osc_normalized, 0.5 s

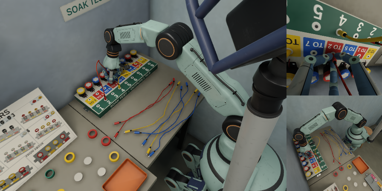R 622 49 57, 3 28 -96, 26 92 28, 5, tips 0 -13 145, 9 3 145, -8 2 145. Base. Camera -1 489 781, 43 -49 -76, -77 -64 -3

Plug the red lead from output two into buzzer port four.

[0.008, 0.012, -0.039, -0.161, 0.076, 0.000, 0.83, 0.000, -0.008, 0.010, -0.008, 0.025, 0.003, 0.019, 0.000, -0.013, 0.000, 0.000, 0.000]
